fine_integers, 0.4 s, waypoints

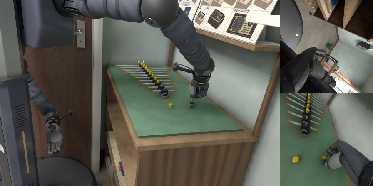R 372 -563 826, 0 0 -100, 94 34 0, 4, tips 15 34 125, 16 63 125, 7 43 74, -9 40 66, -21 39 60. L 0 -103 621, -67 -57 48, 5 61 79, 96, tips 15 12 123, 21 -106 124, 4 -106 125, -13 -107 122, -28 -104 102. Base. Camera -488 -865 1217, 77 51 -38, 58 -81 9
37193,-56277,82638,17979,25711,39,432,1533,3375,12471,1559,6273,12536,655,4340,7386,-948,4045,6619,-2118,3890,5957,-45,-10320,62102,8517,-6597,-3752,9600,1502,1197,12309,2110,-10566,12423,396,-10620,12530,-1256,-10691,12154,-2815,-10438,10222,0,0,0

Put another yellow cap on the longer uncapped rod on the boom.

37381,-55498,85949,17982,25721,38,0,1530,4343,12095,1644,5347,12252,655,4341,7086,-948,4045,6319,-2118,3890,5657,-30,-10325,62096,8513,-6595,-3752,9600,1500,1197,12309,2112,-10565,12424,396,-10618,12530,-1257,-10691,12154,-2815,-10437,10222,-4,0,1
